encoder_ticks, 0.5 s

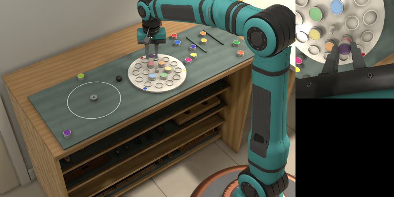R joints -17 5 107 0 67 37, 662 180 82, 0 0 -100, 35 94 0, 25. Camera -590 687 1123, 68 -26 -69, -38 -93 -2
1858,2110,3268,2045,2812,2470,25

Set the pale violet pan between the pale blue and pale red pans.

1816,2106,3296,2050,2788,2509,15
